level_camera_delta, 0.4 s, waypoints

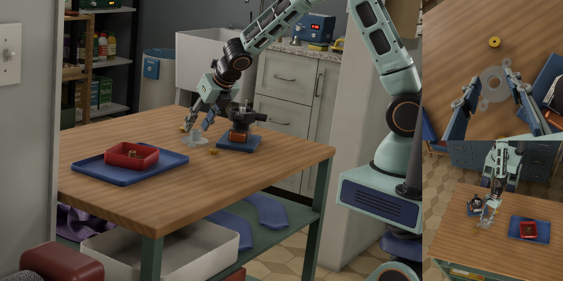R 14 534 1952, -31 83 46, 83 0 55, 48. Base. Camera 1469, 3 28 96, 100 -10 0

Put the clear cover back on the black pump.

R500521500 B500500500
